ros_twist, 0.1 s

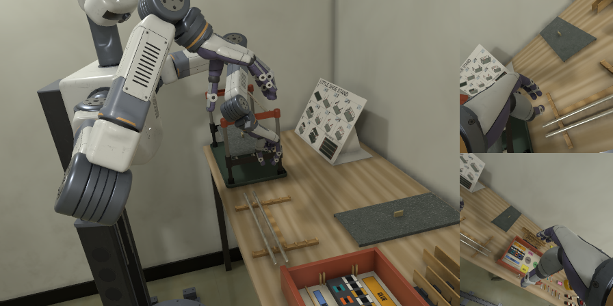R 411 -325 1354, 5 3 -100, 95 29 6, 96, tips 15 -12 123, 21 106 124, 4 106 125, -13 107 122, -28 104 102. L 460 109 993, -7 0 -100, -96 -27 7, 20, tips 15 -29 125, 24 -64 125, 6 -64 125, -10 -40 66, -22 -39 60. Base. Camera 453 -1037 1572, -9 90 -42, 99 5 -11

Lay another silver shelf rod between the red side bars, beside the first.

right_twist: {linear: {x: 0.000, y: 0.000, z: 0.000}, angular: {x: 0.00, y: 0.00, z: 0.00}}
right_gripper: {position: 0.096}
right_thumb: {thumb_x: 0.000, thumb_y: 0.000, thumb_z: 0.000}
right_index: {index_x: 0.000, index_y: 0.000, index_z: 0.000}
right_middle: {middle_x: 0.000, middle_y: 0.000, middle_z: 0.000}
right_ring: {ring_x: 0.000, ring_y: 0.000, ring_z: 0.000}
right_little: {little_x: 0.000, little_y: 0.000, little_z: 0.000}
left_twist: {linear: {x: -0.020, y: -0.186, z: -0.193}, angular: {x: -0.01, y: -0.07, z: -0.08}}
left_gripper: {position: 0.020}
left_thumb: {thumb_x: 0.000, thumb_y: 0.000, thumb_z: 0.000}
left_index: {index_x: 0.000, index_y: 0.000, index_z: 0.000}
left_middle: {middle_x: 0.000, middle_y: 0.000, middle_z: 0.000}
left_ring: {ring_x: 0.000, ring_y: 0.000, ring_z: 0.000}
left_little: {little_x: 0.000, little_y: 0.000, little_z: 0.000}
cmd_vel: {linear: {x: 0.000, y: 0.000}, angular: {z: 0.00}}
